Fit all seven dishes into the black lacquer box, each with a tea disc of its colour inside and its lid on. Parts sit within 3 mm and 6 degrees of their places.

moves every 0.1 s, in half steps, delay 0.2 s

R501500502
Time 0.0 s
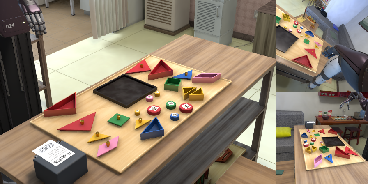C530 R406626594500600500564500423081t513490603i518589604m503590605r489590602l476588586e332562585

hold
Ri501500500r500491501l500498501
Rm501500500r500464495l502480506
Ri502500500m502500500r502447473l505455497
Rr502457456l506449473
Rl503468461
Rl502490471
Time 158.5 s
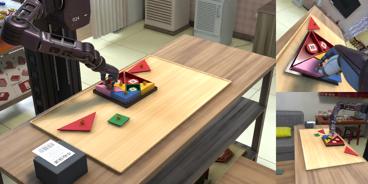C530 R471690598501600501584498554003t514528604i514549606m505537553r491536547l482535543e392620574

R501502502t500501500i500499500
Rt500498500i500502500
R501500502t500496500i500504500
R501494502t500491500i500511500m500500502r500500501l500500501
R501484502t499490500i499512500m500498503r500497503l500498504
R499474503t499495500i499507500m500498506r500498505l500499503
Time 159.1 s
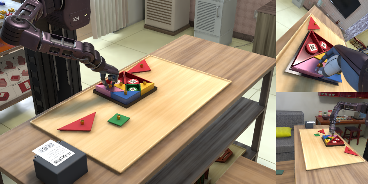C530 R471690598501600501584498554006t514526604i514551606m505537553r491536547l482535543e392620574

R501470497t499500500i499501500m500499506r500499503l501498504
R508476476500502500500m500501505r500500502l501499503
R515484447500504500500m500501503r500500502
R520492413499508503500
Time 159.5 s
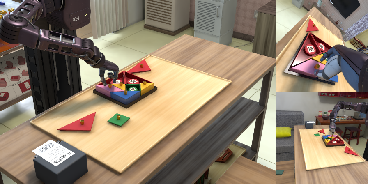C530 R471685598501600501584498554017t513518604i513561606m505536559r491534551l482533547e391618574

R525496388498510501500m500500501r500500502l500500502
R531500373498510501500m500500501r500500502e535508498
R532502371498510501500l500500501e551510498
R530506376498510501500r500500501
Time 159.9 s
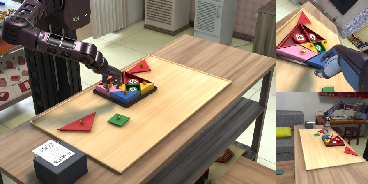C530 R475684579501600501587499549016t513519605i513560606m505536562r492534554l482533550e393620574

R525518392498510501500
R517534428498508501500
R508542464
R503532487
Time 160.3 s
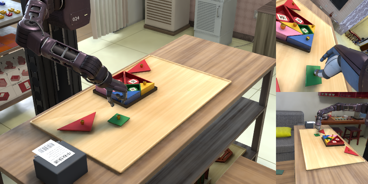C530 R481686555500600501590500543016t513519605i513560606m505536562r492534555l482533550e404623574

hold
hold
hold
hold
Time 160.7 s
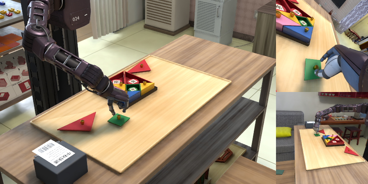C530 R482692552500600500591500542016t513519605i513560606m505536562r492534555l482533550e409628575

R499512503t500505500i500493500
R499526503
R499530503t500505500i500493500
R499522503t500504500i501493500
R500512504t500504500i501493500
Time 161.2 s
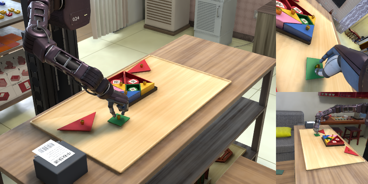C530 R481695552500600500591500542009t513523605i513554606m505536562r492534555l482533550e410629575

Rt500504500i501493500
Rt500501500i500495499
R501500502t501506498i501493497l500500499
Rt501511496i502489495m500500498r500500498l501500498
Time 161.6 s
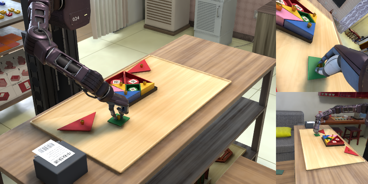C530 R481697552500600500591500542004t513526605i513549607m505536562r492534555l482533550e410631575

Rt501514496i502488495m500500497
Rt500509497i501492497r500500497l501500498
R499494503t500506498i501495498m500500497l501500498
R499468503r500500498l500500498
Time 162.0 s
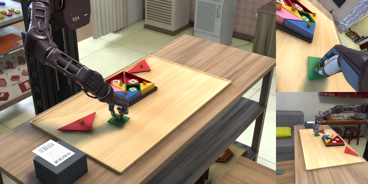C530 R482698552500600500591500542003t513526604i513547605m505536560r492533553l482533548e411631575

R501438506m500500497r500501498e483462493
R507416530499490498500t501506499l500501499e482448491
R516414561500478500500
R525442595500464500500
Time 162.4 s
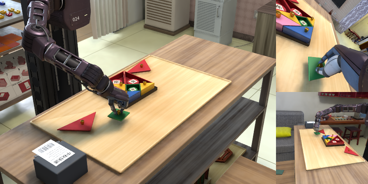C530 R482690553500600500590500543003t513526604i514548605m505537557r492534551l482533546e409628575

R532474619500456500500t501507498i501493498r500501499l500501499
R537494632500450500500t501508498i501492498m500501499e536492504
R538498634500450500500t501510497i501491497m500501498r500501498l500501498
R534500627501452502500t501510497i501489496
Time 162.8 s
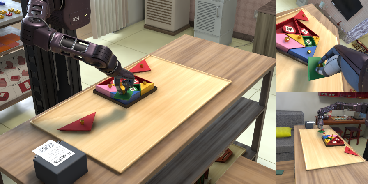C530 R486680569500600500579500561003t513526604i514548605m505536556r492535550l482534546e409621574

R529504616501458502500i501490497m500500498r500501498
R522518581502470499500t501508498i501492498
R511530548502482499500t501505498i501495498m500499500e531514508
R503524519t501505499i501494498m500500501r500499501l500499501
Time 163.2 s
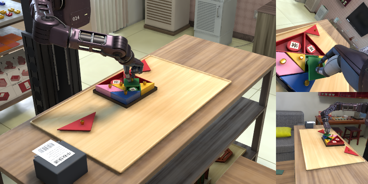C530 R493680594500600499555501583003t513527604i513548606m505537554r492536548l482535544e419621576

R501508506m500500502
Rr500499502
R499500503
hold
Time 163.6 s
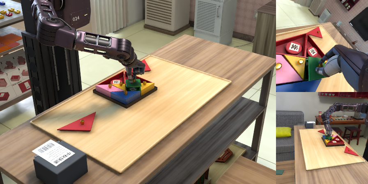C530 R494685600500600500548500587004t513526604i513548606m505537555r492535549l482534544e422622577

R499504503500502500500
R499514503500506500500
R500520504501506502500
R499518503
R499514503
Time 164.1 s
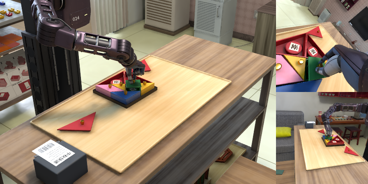C530 R494685600500600500549500587004t513526605i513548606m505537555r492535550l482534545e422623577

R499512503
R501510502
hold
R499500503
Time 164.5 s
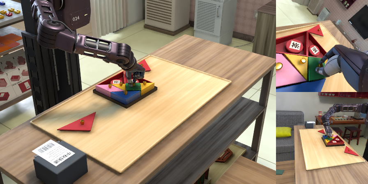C530 R494690601499600501551500586004t513526605i513548606m505537555r492535550l482534545e423625577

Rt501508498
Rt501506498i501495498
hold
Rt500503499i500497499
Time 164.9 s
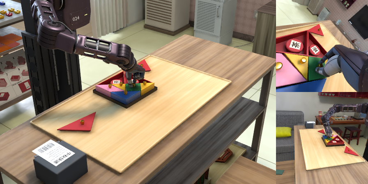C530 R494690601499600501551500586004t513526605i513548606m505537555r492535550l482534545e423625577

R501502502t500501500i500499500
Rt500498500i500502500
Rt500496500i499504500
R499498503t500491500i499512500m500500501r500500501l500500501
R499490503t500490500i499514500m500500502r500499502l501499502
R499480503t500494500i500513499m500501503r500498503l501498503
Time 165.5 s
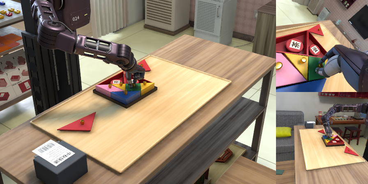C530 R494690601499600501551500586006t513524604i513549605m505537556r492535550l482534545e423626577

R501470502t500501500i500503500m500501503
R503470514i500498500m500499504r500500502l500500501
R507478539500502500500r500500502l500500501
R510488571m500499503l500500501e518480504
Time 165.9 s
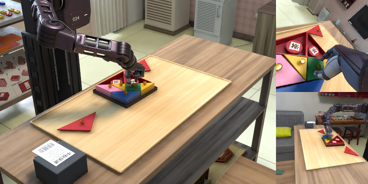C530 R494687600499600501551500586022t513516604i513563605m505538559r492533553l482532547e422624577

R515494603499504498500l500500501
R519498623499504498500r500501501l500500501
R522498633500504500500e560472525
R522500633500504500500l500500501
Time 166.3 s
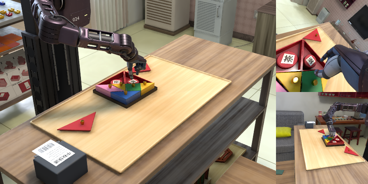C530 R496684613499600500553500585017t513519604i513560605m506536562r492533554l482532549e425620578

R520500634500506500500
R519504632500506500500
R518512621e586464566
R515524598500504500500e571490558
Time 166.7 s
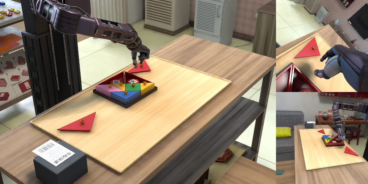C530 R500684636499600500555500584017t513519605i513560605m506537562r492534555l482532550e440614585

R508538559e539526532
R502538526e514542509
R499524507e502532499
hold
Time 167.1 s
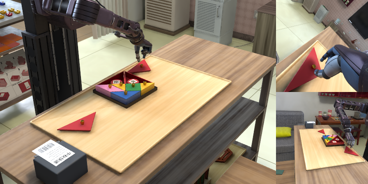C530 R503689659499600499557501582017t513519605i513560605m506537562r492534555l482532550e453612595

hold
hold
R501514502t500505500i500496500e498520496
R501526502499500498500
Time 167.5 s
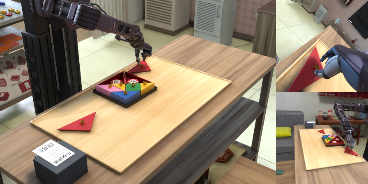C530 R503692659499600500557501582017t513519605i513560605m506537562r492534555l482532550e454616595

R498530501t500505500i500495500e496536497
R499522503t500504500i500495500e497532499
R499512503t500504500i500495500e496516497
Rt500504500i501495500
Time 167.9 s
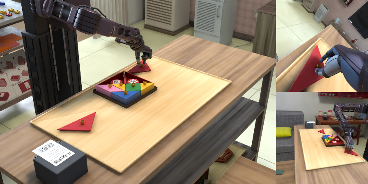C530 R504696659500600499557500582010t513523605i513556605m506537562r492534555l482532550e453621595

R500500500500500500500t500505500i501495500
Rt500499500i501495500
Rt500501500i500497500
Rt500506498i500495498m500500499
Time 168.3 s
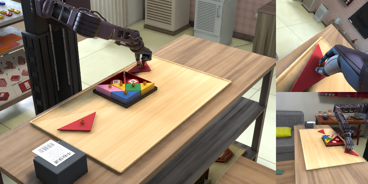C530 R503697659500600500557500582004t513527605i513551606m506537563r492534555l482532550e453623595

R499502503t501512496i501492496m500500497r500500498l501501498
R499496503t501514495i502489495
R499470503t501513496i502489496m500500497r500500497
R498438496m500500497l500500498
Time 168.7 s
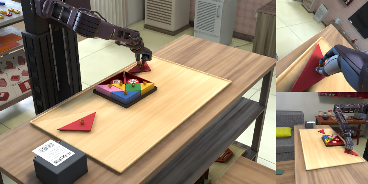C530 R503698659500600500557500582003t513528604i513549605m506537561r492534554l482533549e453623595

R483418475500504500500r500500498
R464416449500506500500m500500497r499500498l500500498
R444440419500510500500e414452443
R431474398500512500500i502488496m500500497r500500498l500501498e390476435
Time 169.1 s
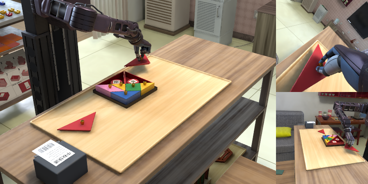C530 R502685656500600500559500581002t513529604i513550605m506537558r492534552l482533547e450617592

R426494387500514500500e376494438
R425500386501512502500m500500498r500501498l500501498e370508448
R428502391501512502500e375508463
R433506402499512503500
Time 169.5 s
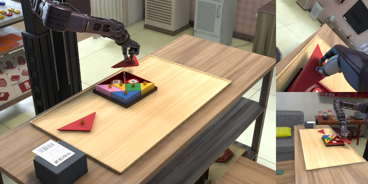C530 R488680635501600500565499576002t513528604i514549605m506537554r492534549l482534544e429611580

R452520430498508501500m500501499r500501499l500501499
R474532462
R490526485
R498512496
